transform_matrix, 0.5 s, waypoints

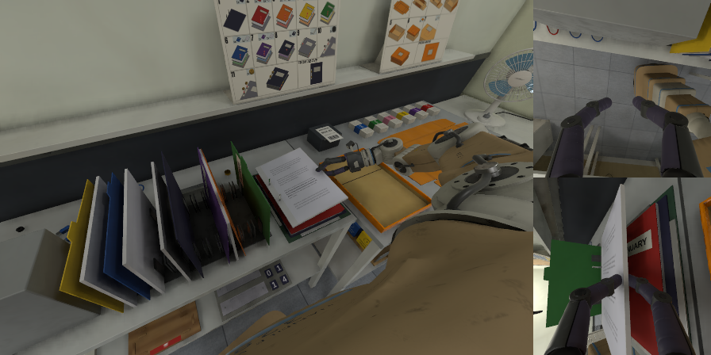R 393 -529 87, 60 65 -47, -17 -47 -87, 1, tips 0 -7 145, 0 10 147. L 318 409 347, 0 0 -100, 0 -100 0, 30, tips 0 24 146, 0 -23 147. Base. Head -37 46. Camera 82 -49 606, 56 -41 -72, -60 -80 0
right matrix: 0.783 -0.167 0.599 0.393 -0.596 -0.473 0.648 -0.529 0.175 -0.865 -0.470 0.087; gripper: 0.001; thumb: 0.000 -0.007 0.145; index: 0.000 0.010 0.147
left matrix: 1.000 0.000 -0.002 0.318 0.000 -1.000 0.002 0.409 -0.002 -0.002 -1.000 0.347; gripper: 0.030; thumb: 0.000 0.024 0.146; index: 0.000 -0.023 0.147
base: 0.000 0.000 0.000
head: -0.638 0.801

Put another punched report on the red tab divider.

right matrix: 0.795 -0.182 0.579 0.393 -0.564 -0.573 0.594 -0.531 0.223 -0.799 -0.558 0.046; gripper: 0.000; thumb: 0.000 0.012 0.135; index: 0.000 -0.024 0.124
left matrix: 1.000 0.000 -0.001 0.318 0.000 -1.000 0.001 0.409 -0.001 -0.001 -1.000 0.348
head: -0.636 0.800
